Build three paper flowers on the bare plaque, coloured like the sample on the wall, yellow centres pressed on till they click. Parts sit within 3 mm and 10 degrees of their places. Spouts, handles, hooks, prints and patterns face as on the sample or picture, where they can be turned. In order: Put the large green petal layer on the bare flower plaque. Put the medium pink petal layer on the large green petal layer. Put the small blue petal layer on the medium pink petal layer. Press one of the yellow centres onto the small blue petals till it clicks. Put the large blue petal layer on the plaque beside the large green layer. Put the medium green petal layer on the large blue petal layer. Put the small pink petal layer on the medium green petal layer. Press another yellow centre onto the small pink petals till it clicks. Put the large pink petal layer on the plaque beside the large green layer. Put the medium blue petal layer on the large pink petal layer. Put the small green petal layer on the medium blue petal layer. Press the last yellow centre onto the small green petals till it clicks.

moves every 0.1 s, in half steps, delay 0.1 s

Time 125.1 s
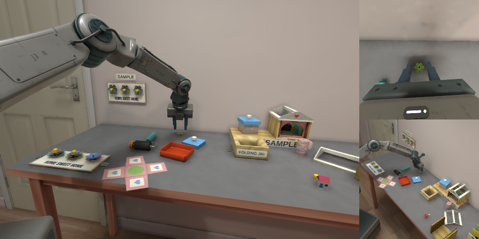C515 R500568451503591541600500492039e443484364

R499518498
R500520500
R500516500
R500512500
R500508500
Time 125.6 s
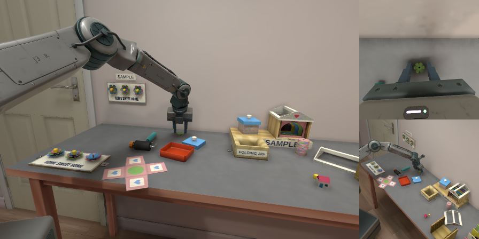C515 R499572450504591541600500492039e443486365

R500506500
hold
hold
R500500500500500500497
hold
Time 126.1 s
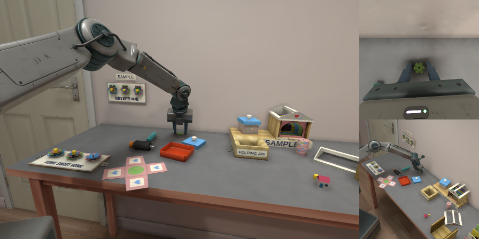C515 R500573450504591541600500492036e443487365

R500500500500500500497
hold
R499500498500500500497
hold
R498500501500500500497
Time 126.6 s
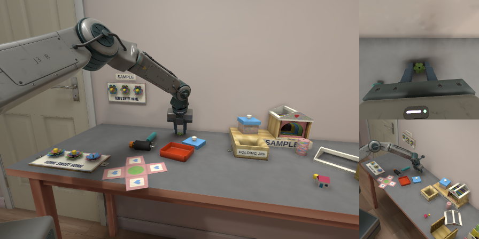C515 R500573450504591541600500492030e443486365

hold
hold
R500498500
R500496500
R502492499
R499490498
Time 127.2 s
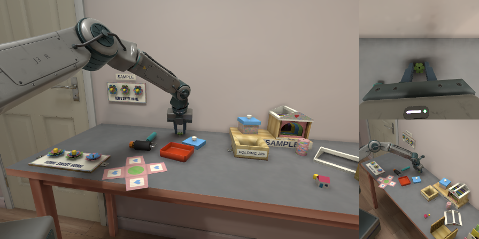C515 R499573451504591541600500492029e443486365

R499482498
R497472499
R496458495500502500500
R489448489
R475440476500502500500
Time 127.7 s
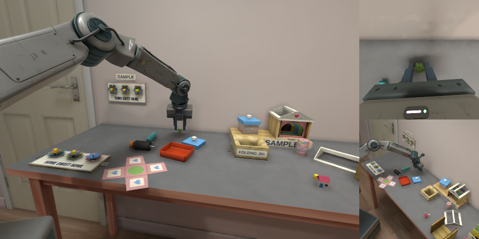C515 R499566450504591541600500491029e441481363

R460438461498504501500
R443448446498506501500
R431460438500506500500
R426474431500506500500
R424484428500506500500
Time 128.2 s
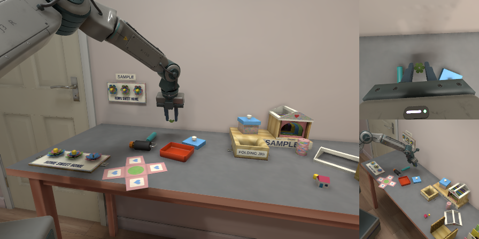C515 R486553438505591541599500487029e427461352

R422494429500506500500
R422498429
R421500427498504501500
R423500426498504501500
R422500429498504501500
